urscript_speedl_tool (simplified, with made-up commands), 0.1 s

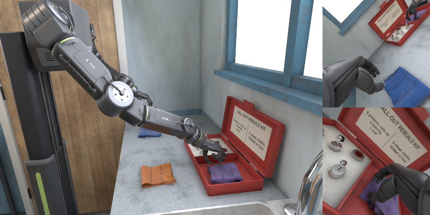R 196 473 783, 15 99 1, 98 -15 10, 29, tips 13 18 104, 20 60 105, 5 60 105, -8 34 55, -18 33 49. L -109 362 1209, 14 99 -1, -99 14 8, 23, tips 13 -22 104, 17 -57 105, 3 -57 105, -11 -57 102, -23 -58 92. Base. Camera 514, -1 28 96, 100 5 0

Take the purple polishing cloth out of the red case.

right: speedl(in_tool([0.002, -0.011, 0.000, 0.20, -0.03, 0.00]), a=5)
right: rq_move(154)
right: set_thumb([0.012, 0.013, -0.001])
right: set_index([0.000, 0.000, 0.000])
right: set_middle([0.000, 0.000, 0.000])
right: set_ring([0.000, 0.000, 0.000])
right: set_little([0.000, 0.000, 0.000])
left: speedl(in_tool([0.000, 0.000, 0.000, 0.00, 0.00, 0.00]), a=5)
left: rq_move(184)
left: set_thumb([0.000, 0.000, 0.000])
left: set_index([0.000, 0.000, 0.000])
left: set_middle([0.000, 0.000, 0.000])
left: set_ring([0.000, 0.000, 0.000])
left: set_little([0.000, 0.000, 0.000])
set_base([0.000, 0.000, 0.00])
